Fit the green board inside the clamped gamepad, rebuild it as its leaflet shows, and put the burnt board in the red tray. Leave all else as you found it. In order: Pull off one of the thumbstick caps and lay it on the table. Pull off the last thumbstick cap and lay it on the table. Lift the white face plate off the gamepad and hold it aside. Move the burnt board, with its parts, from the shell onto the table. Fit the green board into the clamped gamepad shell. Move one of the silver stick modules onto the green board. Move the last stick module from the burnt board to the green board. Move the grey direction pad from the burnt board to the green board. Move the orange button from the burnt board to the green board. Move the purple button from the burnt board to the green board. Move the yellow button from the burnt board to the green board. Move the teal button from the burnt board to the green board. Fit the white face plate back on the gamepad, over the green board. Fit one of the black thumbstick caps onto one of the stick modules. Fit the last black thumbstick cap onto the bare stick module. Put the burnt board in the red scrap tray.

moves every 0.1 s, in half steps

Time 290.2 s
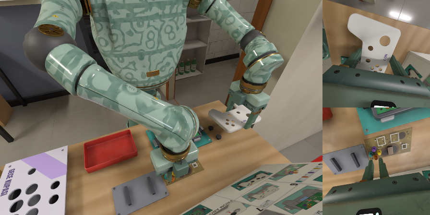C541 R506614302500600500593500537015e445529327 L567600348500600500539500408079e593555415

R498516500
R498520502
R500516500
R500512500
R500508500
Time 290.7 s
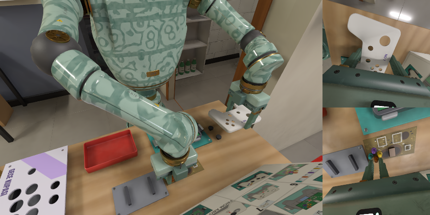C541 R506618302500600500593500537015e446532328 L567600348500600500539500408079e593555415

hold
R500500502
R500498502500500500485
hold
hold
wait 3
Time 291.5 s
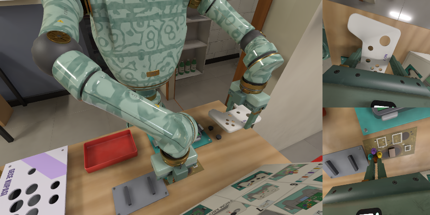C541 R506619302500600500593500537008e446533328 L567600348500600500539500408079e593555415

R498494500
R498488500
R500478500
R500468502
R500446508
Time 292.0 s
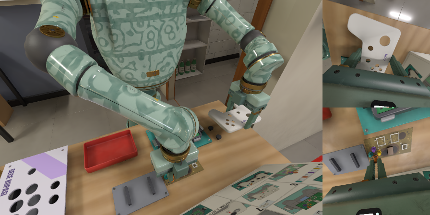C541 R506613302500600500593500537008e445530327 L567600348499600500539500408079e593555415

R499430520e476460487
R500438554
R503458586
R503474608
R503484606502498500500
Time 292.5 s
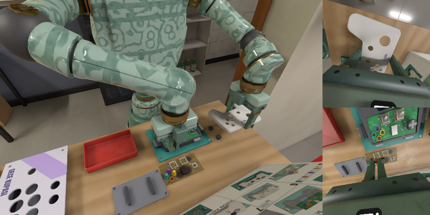C541 R507601321500600499593500538008e439521324 L567600348499600500539500408079e593555415

R501506586
R500526562
R501534532
R502530512
R500518502
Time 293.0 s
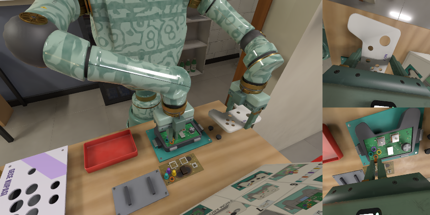C541 R507607331500600500592500538008e440524325 L567600348500600500539500408079e593555415

R498512502
R498506500
R500504500
hold
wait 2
R500500500
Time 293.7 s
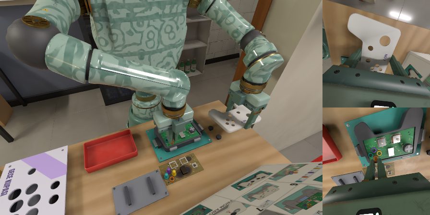C541 R507609331500600500592500538008e441526325 L567600348500600500539500408079e593555415

R500504500500502500500
R500506500
R500508500
R500508502
R500508502
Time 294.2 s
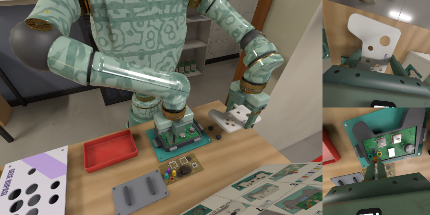C541 R507611331500600501593500537008e441527325 L567600348500600500539500408079e593555415

R500506502
hold
hold
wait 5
R500500500500500500510
R500500500500500500507
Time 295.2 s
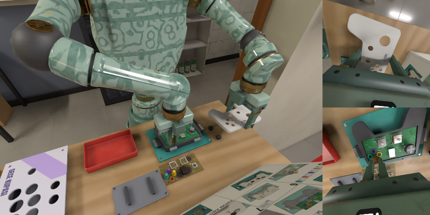C541 R507612331500600500593500537018e441527325 L567600348500600500539500408079e593555415

hold
R498490502
R498476500
R496466486
R493460462
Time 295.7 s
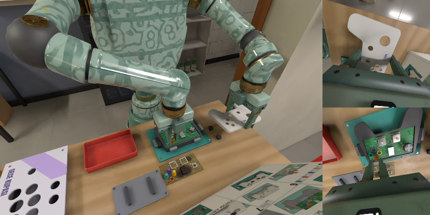C541 R507608330500600500593500537015e440525325 L567600348499600500539500408079e593555415

R486474434
R481496411
R482522417498500500500
R488536438
R495538468
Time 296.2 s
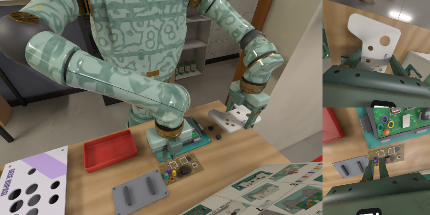C541 R503608312500600500593500537015e438525324 L566600348500600500539500408079e593555415

R498530488
R498520498
R498514502
R500508502500500500500
hold
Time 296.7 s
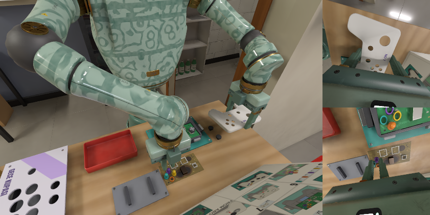C541 R503614310500600500593500537015e439528325 L567600348500600500539500408079e593555415

hold
R500500500
R500506500
R500514502
R500518502
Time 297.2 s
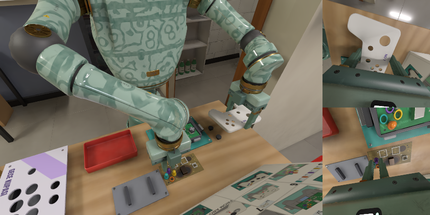C541 R503616310500600500593500537015e439529325 L567600348500600500539500408079e593555415

R500518502
R498512500
R498508500
hold
hold
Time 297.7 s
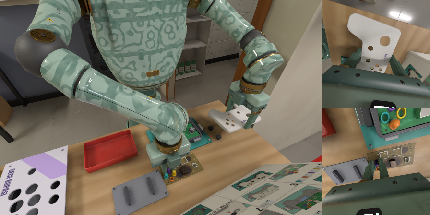C541 R503619310500600500593500538015e440531326 L567600348500600500539500408079e593555415

R500498500500500500485
hold
hold
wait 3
R500494502
R500488502
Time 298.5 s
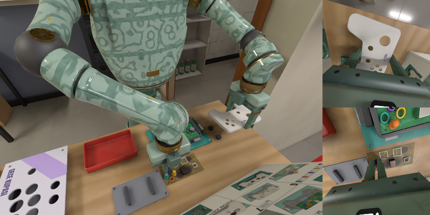C541 R503618310500600500593500538008e440531326 L567600348500600500539500408079e593555415

R500478500
R500468502
R498446508
R499430520
R502438552
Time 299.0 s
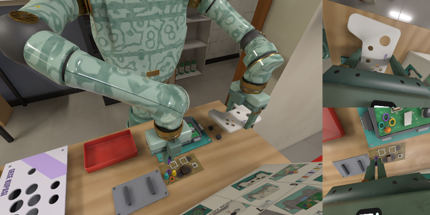C541 R503606313501600500593500537008e437524324 L567600348499600500539500408079e593555415

R503458588
R503474608
R503484606e504498500
R503508586
R502528562
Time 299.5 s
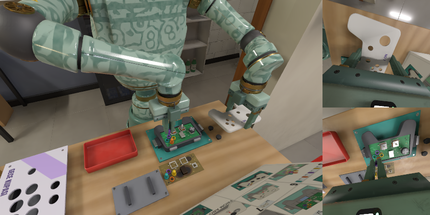C541 R504603337500600500593500537008e437521323 L566600348500600500539500408079e593555415

R501534534
R498528512
R498520502
R500512500
R500506500
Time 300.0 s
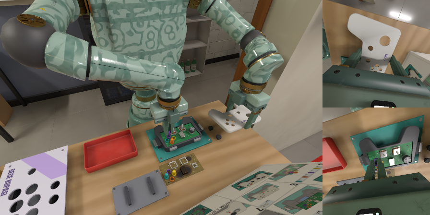C541 R504608340500600500593500537008e439525324 L567600348500600500539500408079e593555415

hold
hold
R500500500
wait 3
R498502500
R500506500500498500500
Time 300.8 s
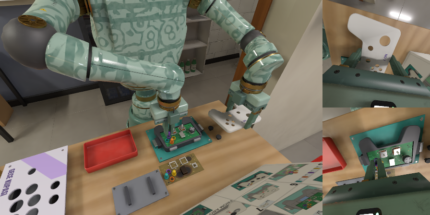C541 R504609339500600500593500538008e439525324 L567600348500600500539500408079e593555415

R500508500
R500508500
R500508500
R500508500
hold
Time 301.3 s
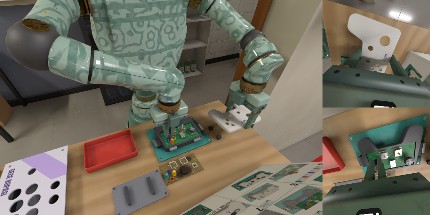C541 R504611339500600500592500538008e440527325 L567600348500600500539500408079e593555415

hold
hold
R498500500500500500510
R498500500500500500507
hold
hold
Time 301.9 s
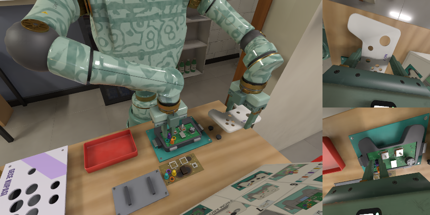C541 R504612339500600500592500538015e439527325 L566600348500600500539500408079e593555415

R500492502
R500478502
R500464496500506500500
R502458488500516500500
R501464482500526500500
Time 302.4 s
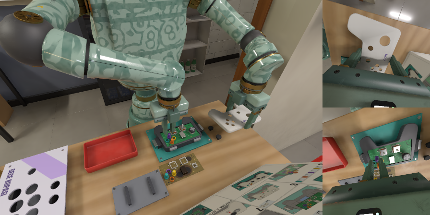C541 R504605338500600500594500534015e439523324 L567600348499600500539500408079e593555415

R503480478500532500500
R503496476500536500500
R503502474500538500500
R503502474500538500500
R503502476500538500500
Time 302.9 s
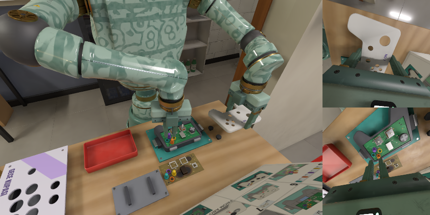C541 R505603331500600500600500502015e437524324 L567600348500600500539500408079e593555415

R503504476500538500500
R503504474500538500500
R503502474500538500500
R503502476500536498500
R503502476498536498500
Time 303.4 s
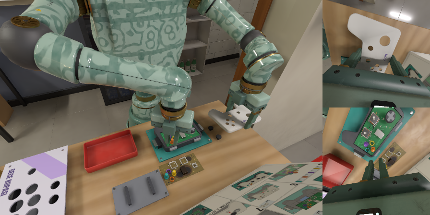C541 R506604325500600501595500468015e437526324 L567600348500600500539500408079e593555415

R503502474498538500500
R503502474500538500500
R503502474500538500500
R503502476500536500500
R503502476500536500500e504516504
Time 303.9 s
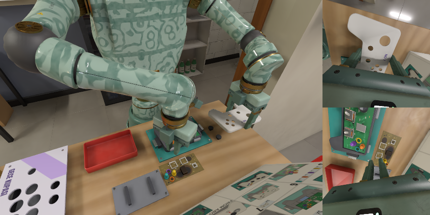C541 R507605318500600500578500438015e438528325 L567600348500600500539500408079e593555415

R503502474500538500500
R503504474500538500500
R503502474498538500500
R503502476498536500500
R503510476500534500500
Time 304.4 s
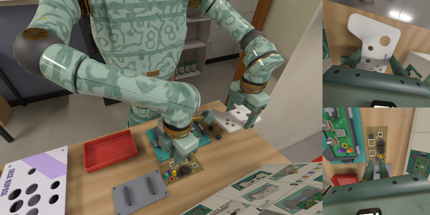C541 R508606311500600500553500415015e440531326 L567600348500600500539500408079e593555415

R503524480500532498500
R502532484500524498500
R502530492
R500522498498502500500
R500514502
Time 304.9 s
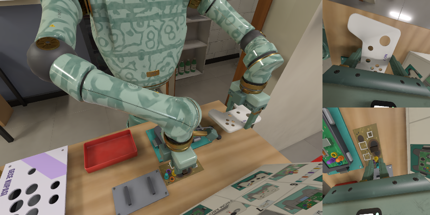C541 R508613307500600500538500407015e442536328 L567600348500600500539500408079e593555415

R500508502
hold
hold
hold
R498506502
R498516502500502500500
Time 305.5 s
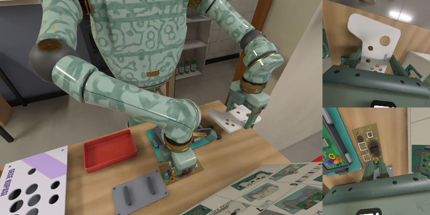C541 R508614308500600500538499407015e443536328 L567600348500600500539500408079e593555415

R500520502
R502516502
R500512502
R500508502
hold
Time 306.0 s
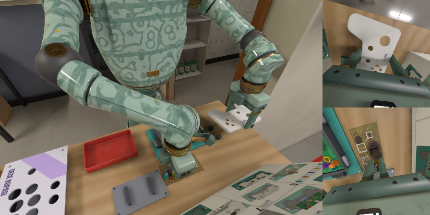C541 R508619308500600500537500407015e444539329 L567600348500600500539500408079e593555415

hold
R500498500500500500485
hold
hold
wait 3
R498494500
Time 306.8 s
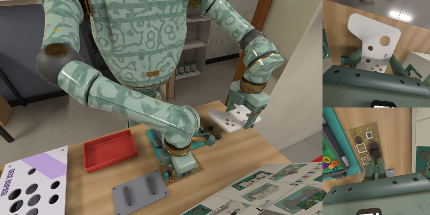C541 R508619308500600500537500407008e444539329 L567600348500600500539500408079e593555415

R498488500
R500480502
R500468504
R498446508
R499430518
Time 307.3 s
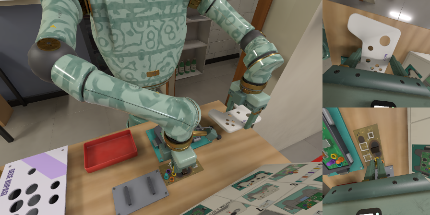C541 R508611308500600499537499407008e442535327 L567601348499600500539500408079e593555415

R502438552
R505458586502498500500
R505472604
R503484606500498502500e502504502
R503506586500498502500
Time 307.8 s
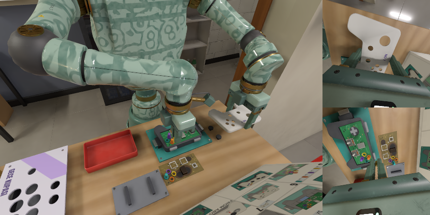C541 R509601329500600499538499408008e439530325 L567600348499600500539500408079e593555415

R502528562
R501534532
R500528512
R500520502
R500512500
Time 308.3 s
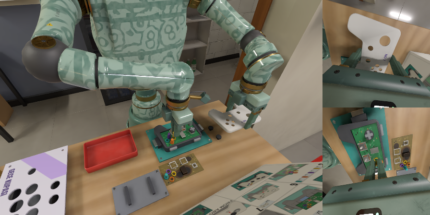C541 R510608337500600500539500408008e441535327 L566600348500600500539500408079e593555415

R500506500
hold
hold
R498500500
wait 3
R500502502
